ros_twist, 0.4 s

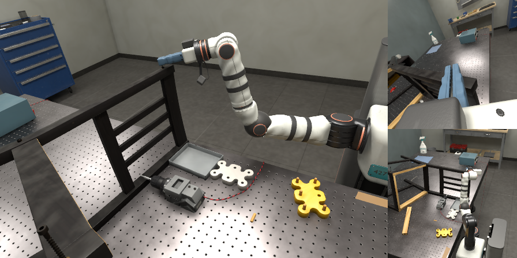R 254 -701 352, 44 -88 -17, -90 -43 -9, 3. Camera 876 -182 627, -68 -47 -56, -51 86 -10

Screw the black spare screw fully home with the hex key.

twist: {linear: {x: 0.000, y: -0.002, z: 0.007}, angular: {x: 0.00, y: 0.00, z: 0.02}}
gripper: {position: 0.000}
